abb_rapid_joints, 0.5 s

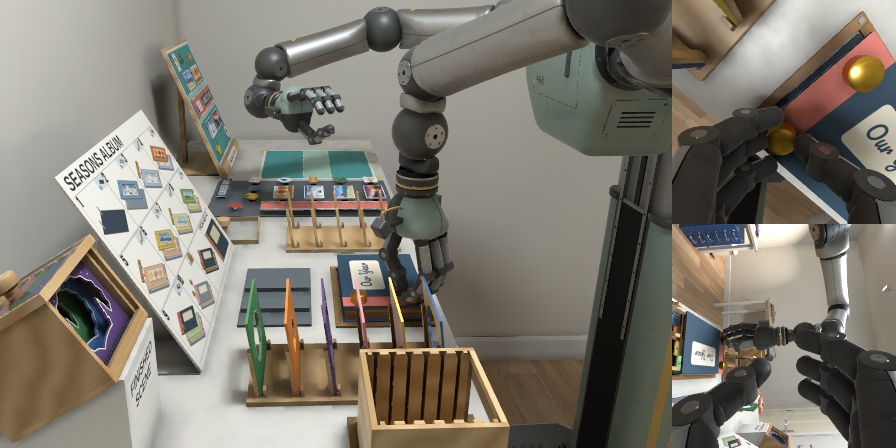R joints 89 33 -106 63 -58 96 17, 531 -92 229, -55 84 -1, -1 0 100, 20, tips 0 -20 145, 23 18 146, 0 18 147, -23 18 147. L joints 115 52 -127 124 -68 3 -72, 433 269 49, 0 0 -100, 65 -76 0, 19, tips 0 17 144, 23 -10 145, 0 -20 147, -23 -11 145. Torso joints 724. Base. Camera 628 1124 471, -9 -93 -35, -100 9 1
T_ROB_R: MoveAbsJ [89.4,33.0,-105.6,63.5,-58.0,96.4,16.7], vmax, fine, tool0;
T_ROB_R: g_MoveTo 19.6;
T_ROB_R: Set_thumb [0.0,-19.7,145.0];
T_ROB_R: Set_index [23.0,17.8,146.3];
T_ROB_R: Set_middle [0.0,17.6,146.6];
T_ROB_R: Set_ring [-23.0,17.8,146.6];
T_ROB_L: MoveAbsJ [114.7,51.8,-126.7,123.6,-67.8,3.4,-71.8], vmax, fine, tool0;
T_ROB_L: g_MoveTo 19.5;
T_ROB_L: Set_thumb [0.0,16.8,144.2];
T_ROB_L: Set_index [23.0,-9.8,144.9];
T_ROB_L: Set_middle [0.0,-20.3,147.3];
T_ROB_L: Set_ring [-23.0,-11.3,145.4];
Set_torso [724.5];
Set_base [0.0,0.0,0.0];

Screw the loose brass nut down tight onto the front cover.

T_ROB_R: g_MoveTo 19.8;
T_ROB_R: Set_thumb [0.0,-20.1,144.9];
T_ROB_R: Set_index [23.0,18.4,146.1];
T_ROB_R: Set_middle [0.0,17.7,146.5];
T_ROB_R: Set_ring [-23.0,17.6,146.8];
T_ROB_L: MoveAbsJ [115.0,51.6,-127.3,124.1,-67.5,3.1,-139.4], vmax, fine, tool0;
T_ROB_L: g_MoveTo 21.4;
T_ROB_L: Set_thumb [0.0,17.7,144.2];
T_ROB_L: Set_index [23.0,-10.9,144.9];
T_ROB_L: Set_middle [0.0,-21.5,147.4];
T_ROB_L: Set_ring [-23.0,-12.2,145.4];
